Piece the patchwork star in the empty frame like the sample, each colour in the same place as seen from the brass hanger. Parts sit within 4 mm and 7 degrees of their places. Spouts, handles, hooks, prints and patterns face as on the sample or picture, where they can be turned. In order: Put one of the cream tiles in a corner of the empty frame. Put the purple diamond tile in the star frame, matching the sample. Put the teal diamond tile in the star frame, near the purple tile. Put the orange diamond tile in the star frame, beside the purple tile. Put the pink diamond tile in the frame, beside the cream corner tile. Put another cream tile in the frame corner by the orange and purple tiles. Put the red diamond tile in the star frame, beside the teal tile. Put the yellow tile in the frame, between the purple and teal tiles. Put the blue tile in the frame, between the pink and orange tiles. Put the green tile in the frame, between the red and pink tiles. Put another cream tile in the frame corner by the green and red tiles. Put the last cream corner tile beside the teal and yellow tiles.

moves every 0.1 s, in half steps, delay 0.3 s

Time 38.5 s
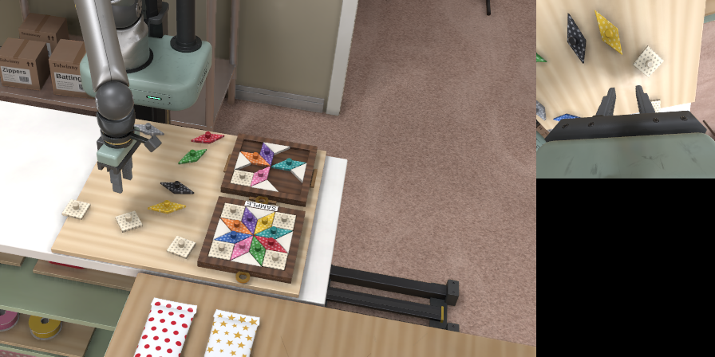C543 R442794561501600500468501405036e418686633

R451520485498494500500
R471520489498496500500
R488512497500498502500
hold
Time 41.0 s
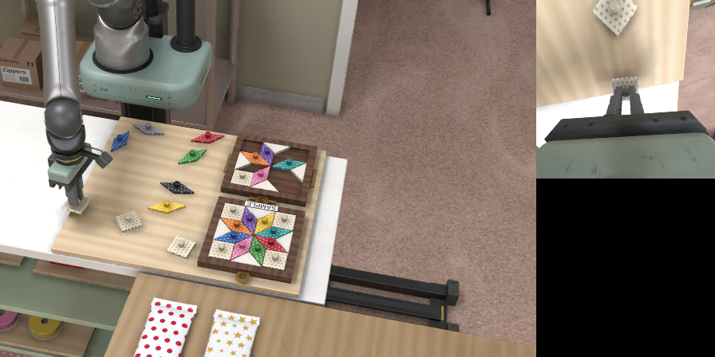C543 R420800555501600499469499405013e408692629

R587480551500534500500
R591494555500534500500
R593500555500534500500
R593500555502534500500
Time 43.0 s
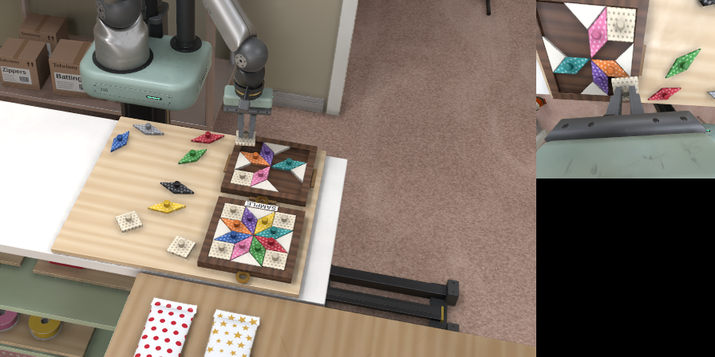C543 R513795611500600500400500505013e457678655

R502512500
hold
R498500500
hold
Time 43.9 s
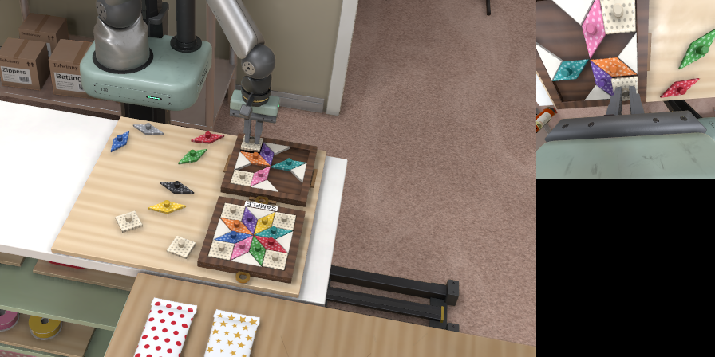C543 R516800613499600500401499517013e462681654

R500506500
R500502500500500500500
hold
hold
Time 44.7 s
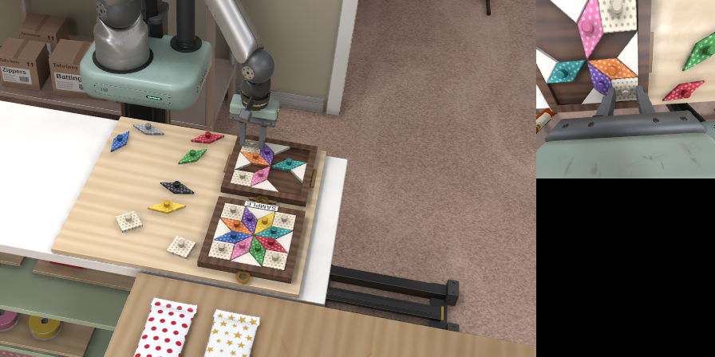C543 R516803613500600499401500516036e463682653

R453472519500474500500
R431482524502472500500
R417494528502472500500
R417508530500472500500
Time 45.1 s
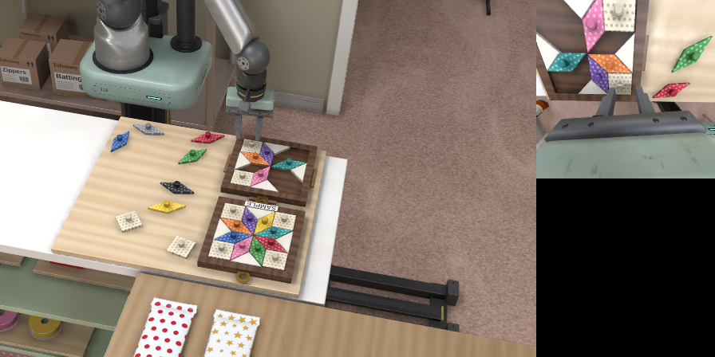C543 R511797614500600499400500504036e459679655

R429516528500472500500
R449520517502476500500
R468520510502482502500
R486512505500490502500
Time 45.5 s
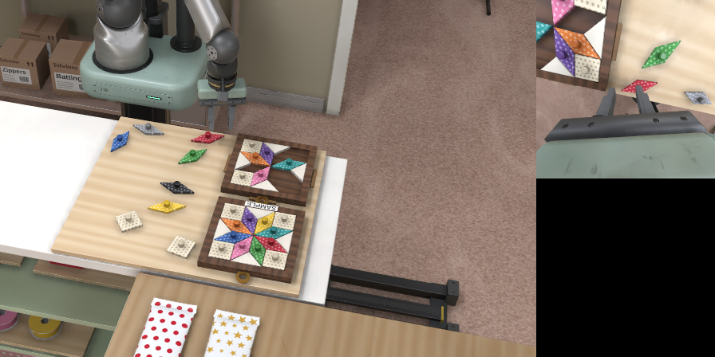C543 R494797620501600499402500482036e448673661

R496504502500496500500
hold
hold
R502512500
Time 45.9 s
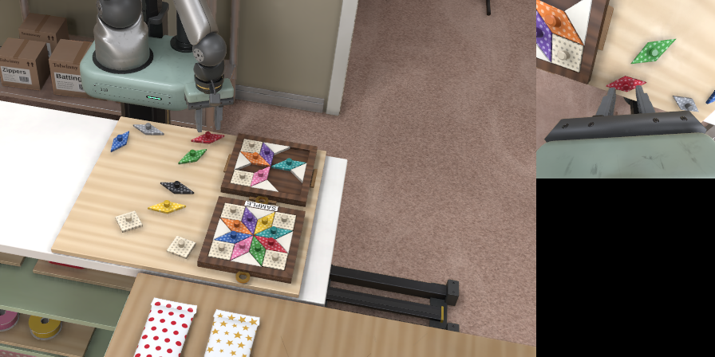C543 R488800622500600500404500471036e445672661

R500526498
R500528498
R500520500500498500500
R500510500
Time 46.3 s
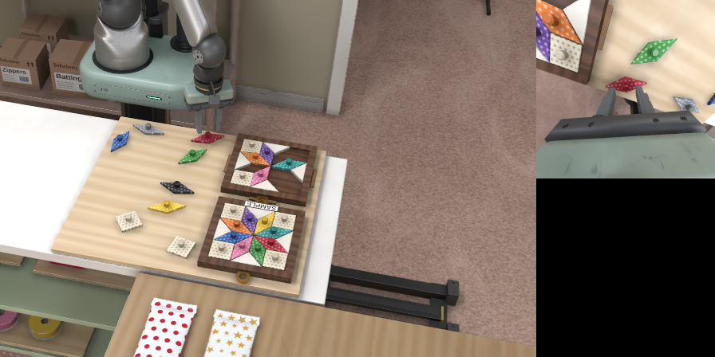C543 R488802622500600500404500470036e445672661

hold
hold
R500500500500500500464
hold
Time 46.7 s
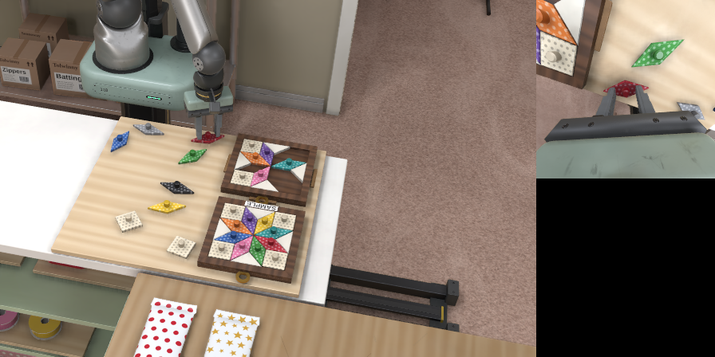C543 R488806622500600500405500469036e447674657

hold
hold
hold
hold
R500482500500506500500
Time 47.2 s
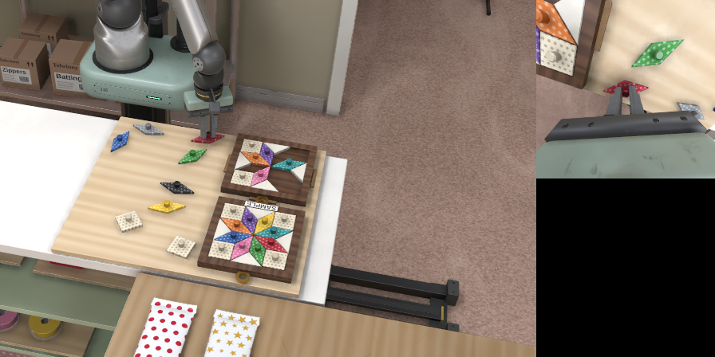C543 R488806622500600500405500469013e447674657

R504462498500512500500
R517454489500520500500
R535458476500526500500
R552462465500530500500
R566466456500530500500
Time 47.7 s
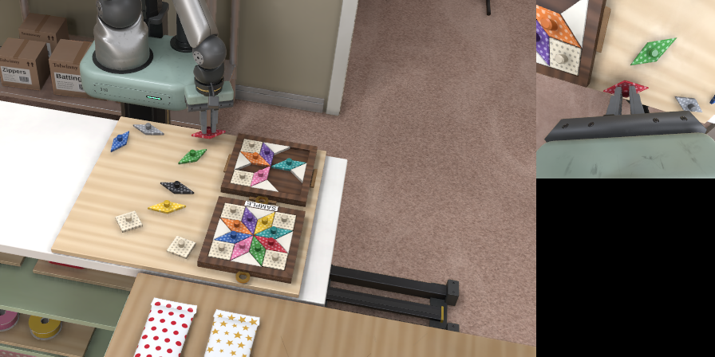C543 R489800622501600500403500476013e446673660

R575482450500530500500
R581496446500530500500
R583500446500530500500
R583500446498530500500
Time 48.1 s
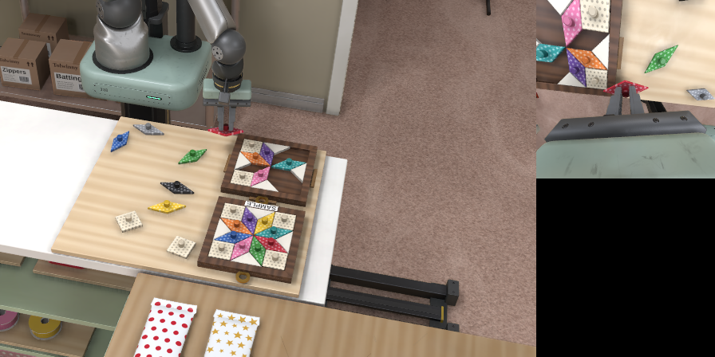C543 R501792613500600500400500498013e449674660

R583502446498530498500
R581504446500530498500
R570508452500530498500
R558514463498530500500
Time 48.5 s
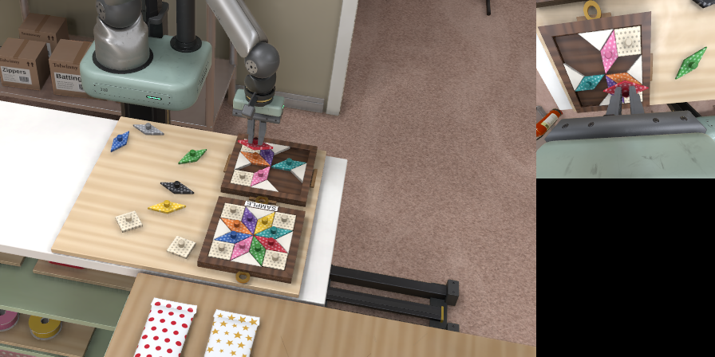C543 R520792601500600500402500522013e461682651

R541522474498530500500
R525528483500526498500
R512526491500516498500
R506520498
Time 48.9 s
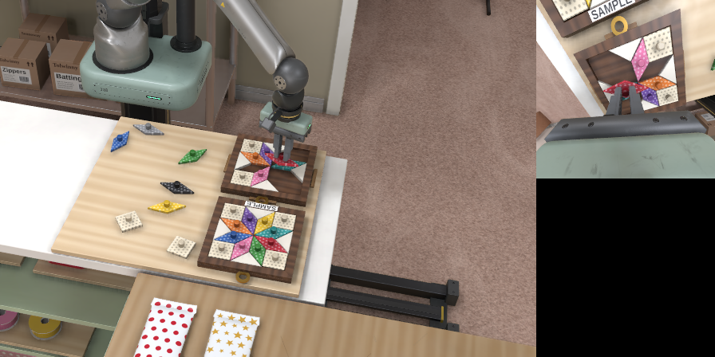C543 R535795592500600500410500544013e473693645

R500512500500502500500
R498504500
hold
hold
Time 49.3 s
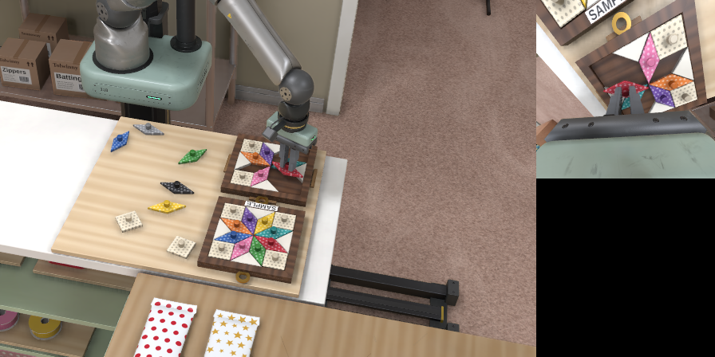C543 R537800590501600500415500553013e477698643

R500506500
R500512500498498500500
R500514500
R500512498500500500523
R500508498
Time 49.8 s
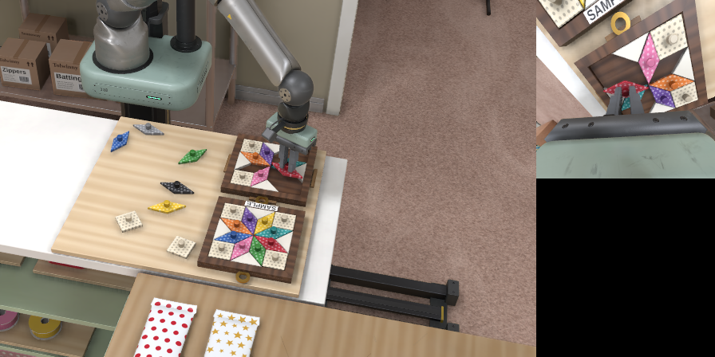C543 R537800590501600500416500554013e477698642

hold
hold
hold
hold
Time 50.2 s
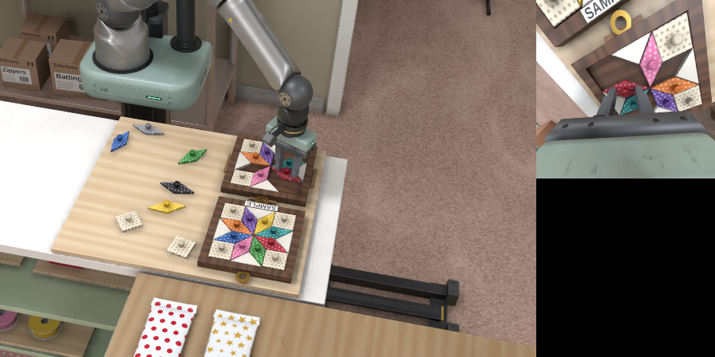C543 R537803590500600500415500553035e478699642

R498484500500494500500
R492468496500488500500
R475464489500484500500
R455470480500480500500e459476490
R434478471500478500500
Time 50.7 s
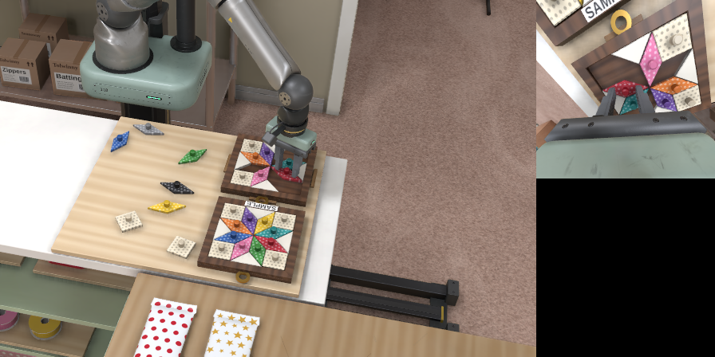C543 R537802590500600500414500552036e477699642

R420486464500478500500
R412494463500478500500
R406498461500478500500
R406500457500478502500
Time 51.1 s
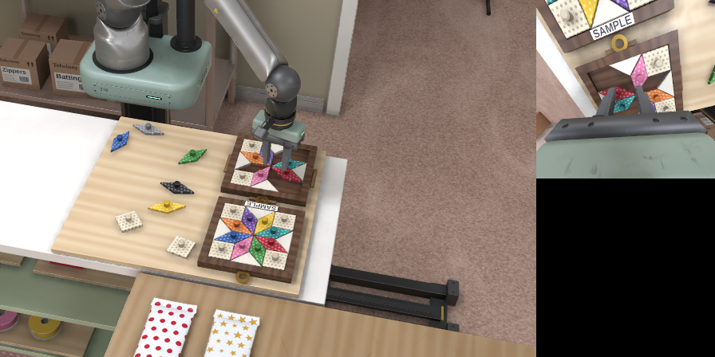C543 R527795585501600500408501539036e469694641

R406500457500478502500
R406500459500480500500
R406500459500480500500
R406506459502478500500
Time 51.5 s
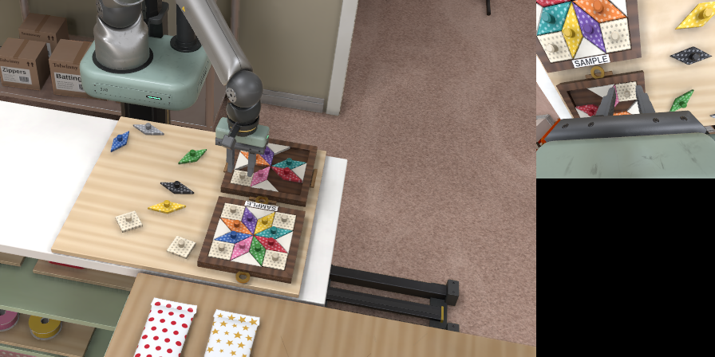C543 R507794577500600499402500522036e458690637

R408512459502478500500
R416516464500478500500
R432518472498478502500
R453520480500482502500
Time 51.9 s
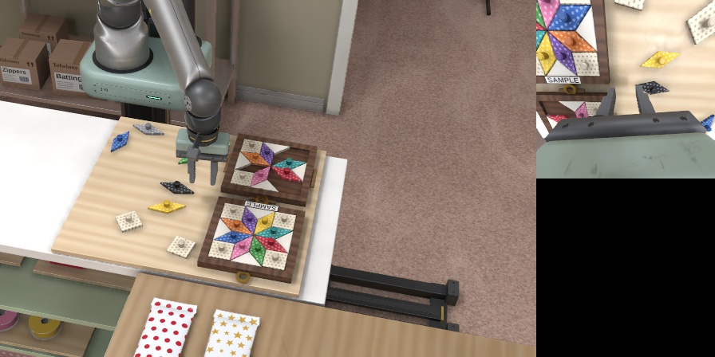C543 R486795567501600500400501506036e446689634

R471520487500486500500
R488512493500492500500
hold
R500500500
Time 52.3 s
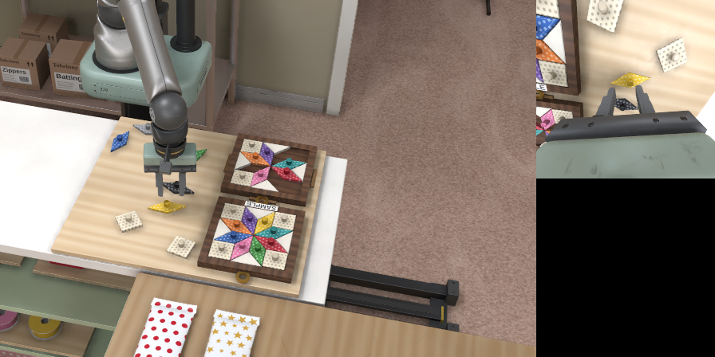C543 R470799561500600500401500490036e439690629

hold
R500502500
R500514498
R500524498498498500500
R500526500
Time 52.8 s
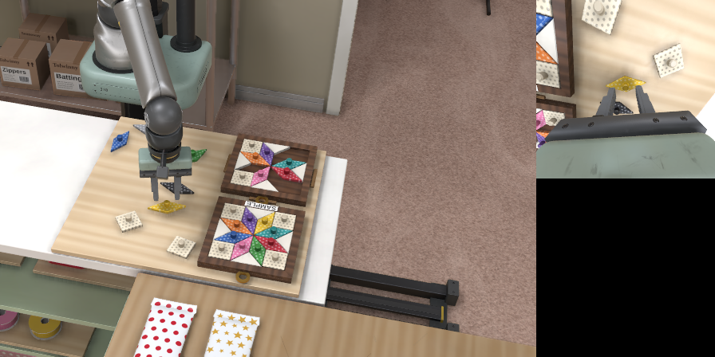C543 R469800560500600500401500486036e438691628

R500520502
R500512500
hold
hold
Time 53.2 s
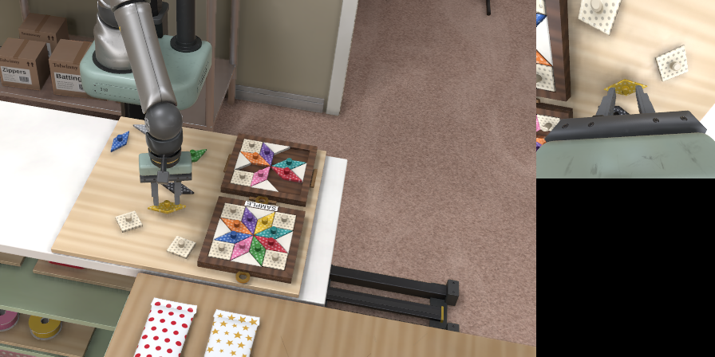C543 R469804560500600499401500485036e438693627

R500498500500500500464
hold
R500500500
hold
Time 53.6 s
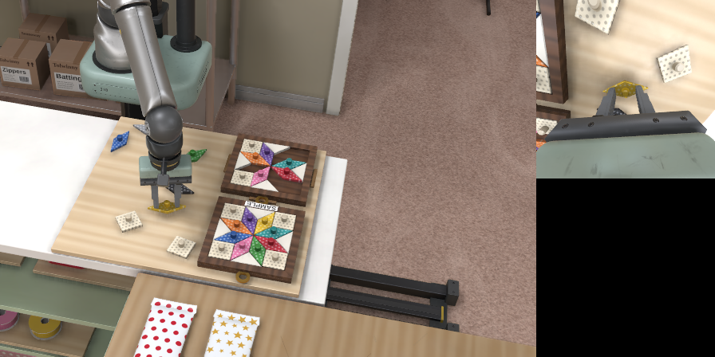C543 R469806560500600500401500485036e438693626

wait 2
R500482500500496500500
R504464504500492500500
R517456513500486500500
R533456522500480500500
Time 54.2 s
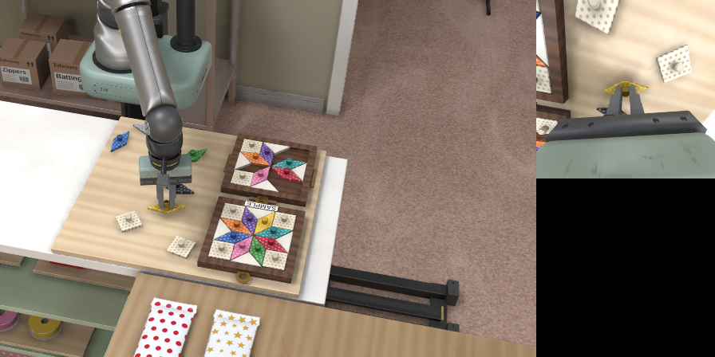C543 R469806560500600500401500485013e438693626

R550460535500476500500
R562466545500476500500
R573480550500476500500
R579494554502476500500
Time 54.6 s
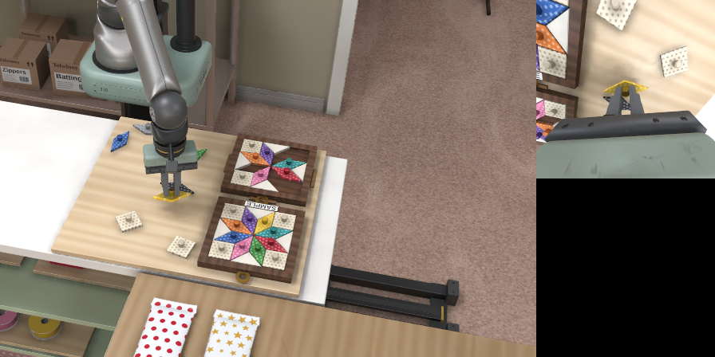C543 R472797562500600499403500475013e438689631

R581500556502476500500
R579500556500476500500
R579500556500476500500
R579500556500478500500
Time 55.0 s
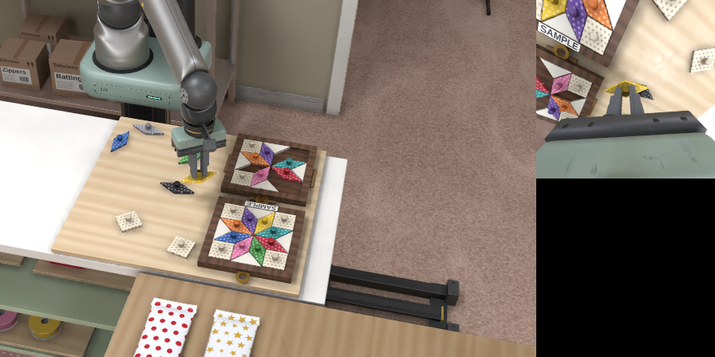C543 R488792573500600500410500457013e443686636

R579500556500478500500
R579500556500476500500
R579502554500476500500
R577504554500476498500
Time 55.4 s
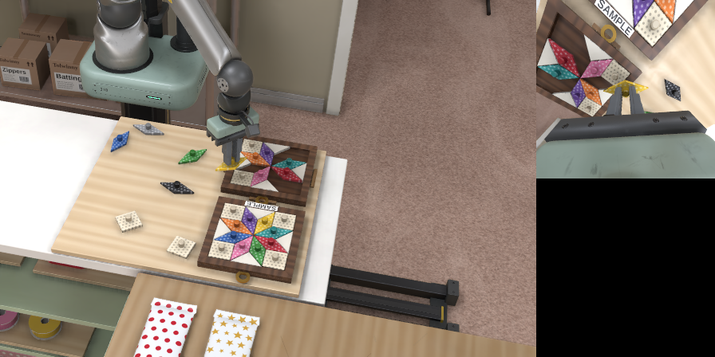C543 R506792586500600500419500441013e451685639

R569508548500476498500
R556512537500478500500
R539520526500478500500
R525526519500480500500
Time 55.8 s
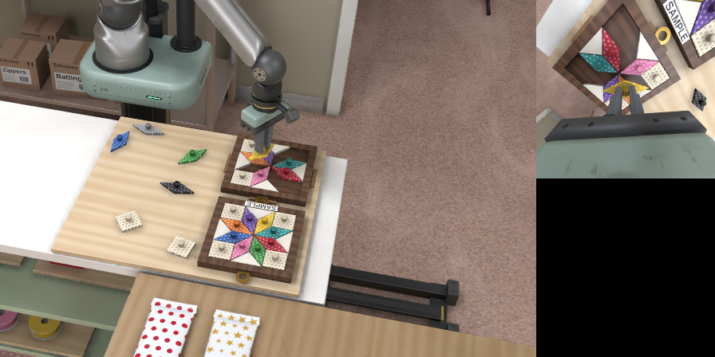C543 R524793598500600500432500427013e459687641

R510526507500488498500
R504524502500494498500
R500512500500498500500
hold
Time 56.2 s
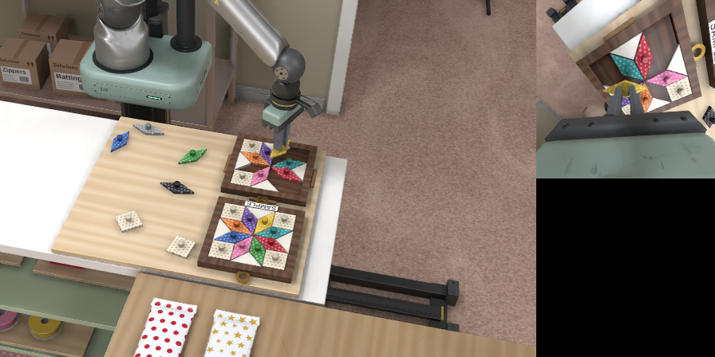C543 R533797605500600500445500417013e464691641

hold
hold
R500508500
R498514500
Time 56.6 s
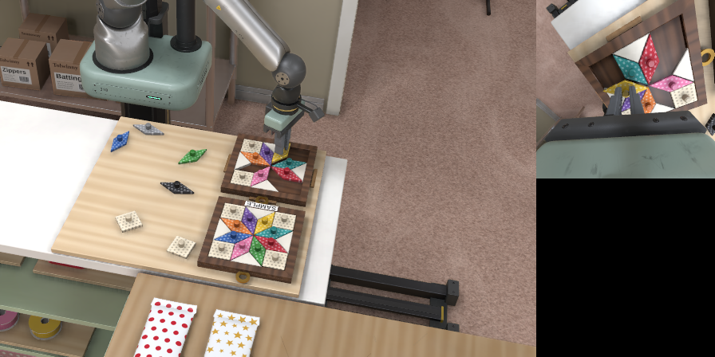C543 R533800605501600500447500415013e465692640

R498516500
R500512500500500502523
R500508500
hold
hold
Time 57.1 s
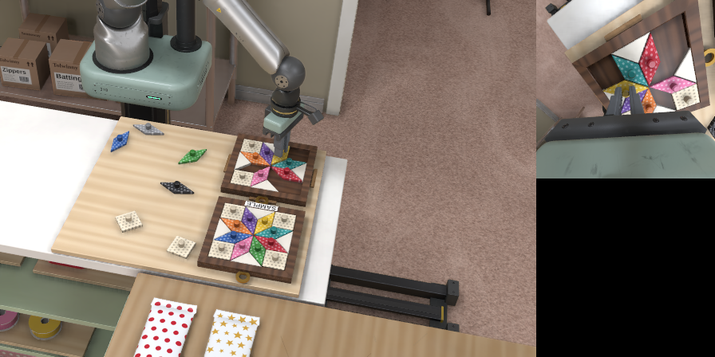C543 R533802605501600500447500415013e466693639

hold
hold
R498482500500498500500
R492468500
R472466503500498498500
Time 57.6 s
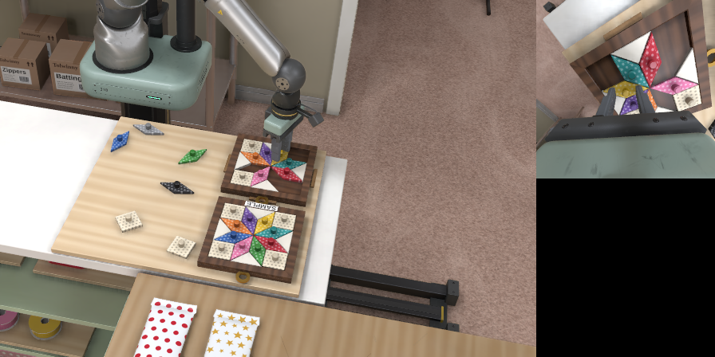C543 R533803605500600500447500415036e466693639

R450470505500496500500
R428476506500496500500
R412486509500496500500
R400492509502496500500
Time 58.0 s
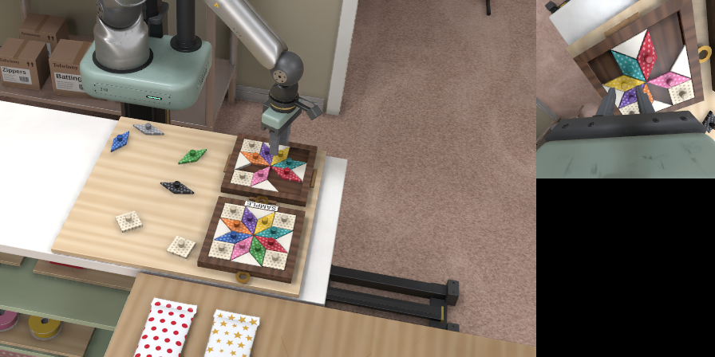C543 R530798606500600500448500415036e463690641

R396498509502496502500
R394500510500496502500
R396500511500496500500
R394500512
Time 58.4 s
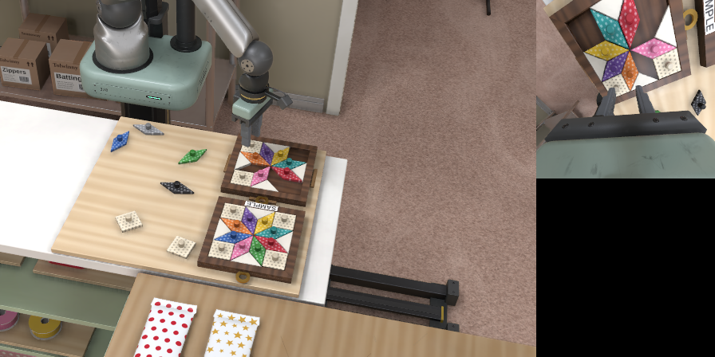C543 R512794607501600500451500413036e450681646

R394500510500496500500
R396500509500496502500
R396500509502496502500
R394500510
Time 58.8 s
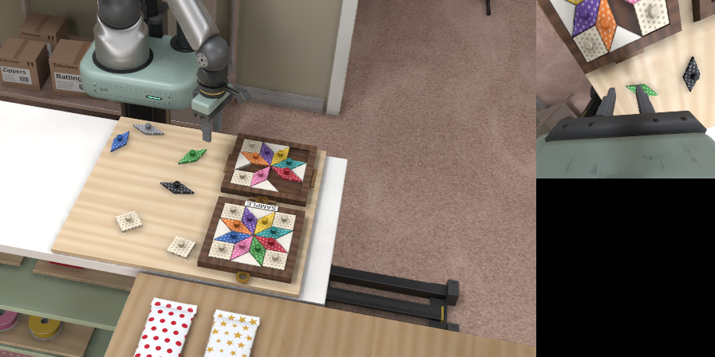C543 R488794610501600500453500412036e438674654

R394500510500498500500
R396506509500496500500
R398512509500496502500
R408516509500496502500
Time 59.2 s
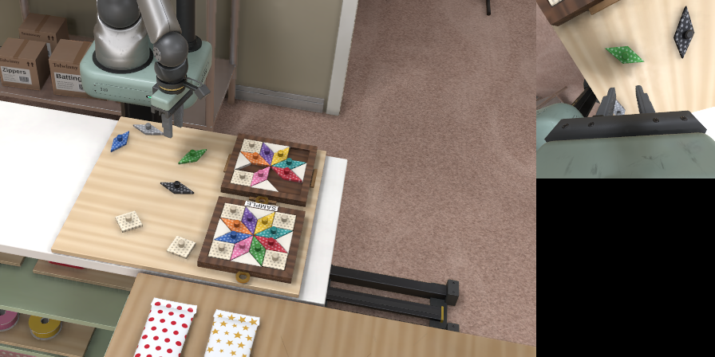C543 R464794612501600500456500410036e429669662

R424518508500496502500
R448520505
R468518504500498500500
R484510501500498500500
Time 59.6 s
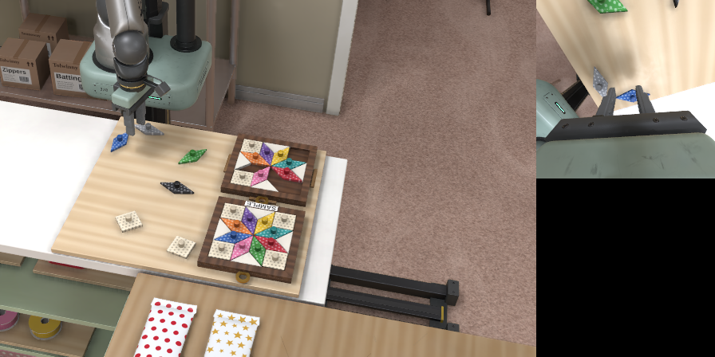C543 R442797614500600500458500409036e423668668

hold
hold
hold
R500514500
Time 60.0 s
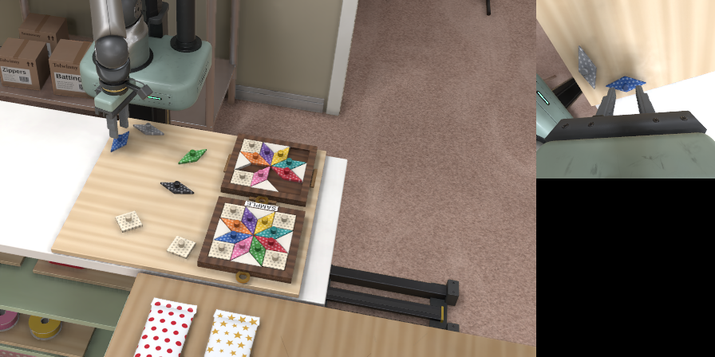C543 R434800615500600500460500408036e421668666

R502528500
R502528500
R500520502
R500510500
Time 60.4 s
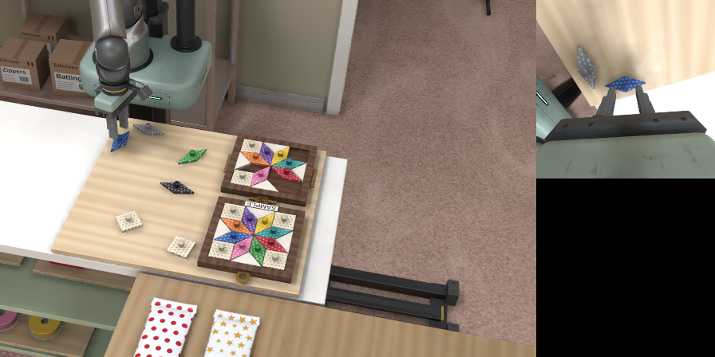C543 R434801615500600500460500408036e421668665

hold
R500500500
R500500500500500500464
R500500500
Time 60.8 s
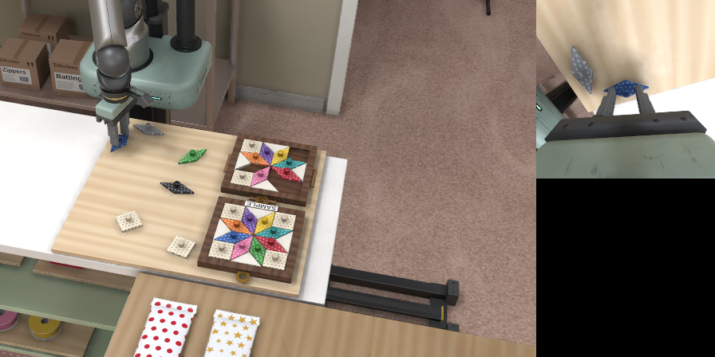C543 R434806615500600500460500408036e420670660

hold
hold
hold
hold
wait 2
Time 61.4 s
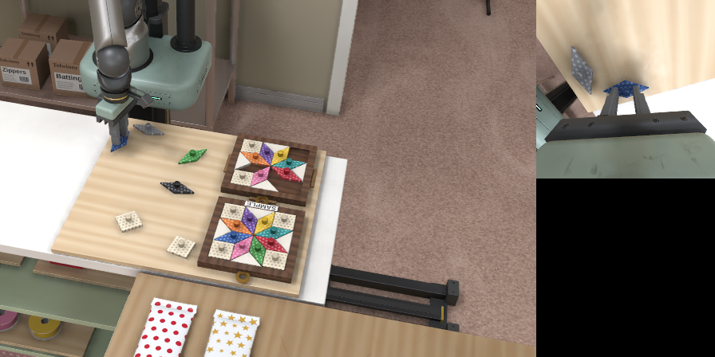C543 R434806615500600500460500408013e420670660

R502482500500504500500
R506462498500508500500
R522456495500516500500
R540456490500524500500
R563460485502526500500
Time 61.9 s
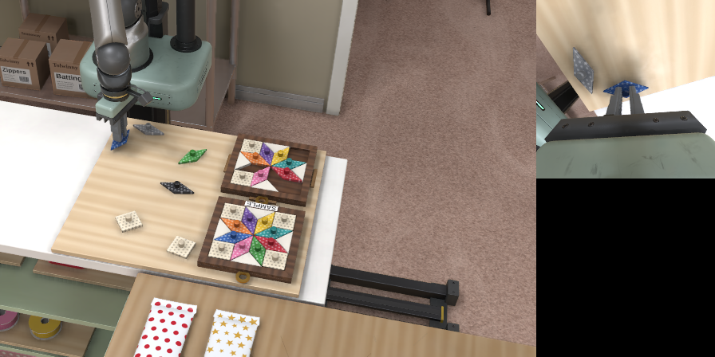C543 R435803615500600500458500409013e421670662

R581468480500526500500
R593482475500526500500
R599494475500526500500
R601502473500526498500
